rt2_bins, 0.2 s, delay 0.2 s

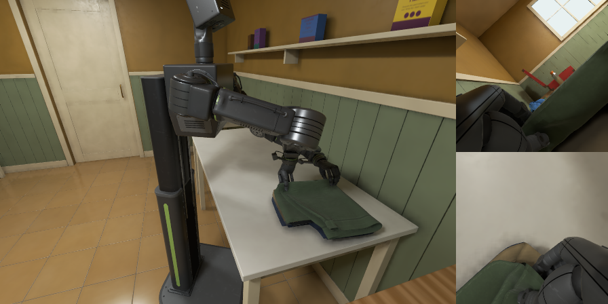R 376 31 76, 20 -52 -83, -30 78 -56, 3, tips 13 33 103, 18 49 106, 3 47 105, -11 43 104, -23 42 92. L 569 107 78, 25 -62 -75, -28 69 -66, 1, tips 19 -35 103, 18 -51 106, 4 -47 105, -10 -42 103, -23 -43 92. Base. Camera 293 -731 575, -19 89 -41, 98 21 -1

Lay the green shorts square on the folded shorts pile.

0 128 128 127 127 129 128 255 128 128 128 128 128 128 128 128 128 128 128 128 128 128 128 128 128 128 128 128 128 255 128 128 128 128 128 128 128 128 128 128 128 128 128 128 128 128 128 128
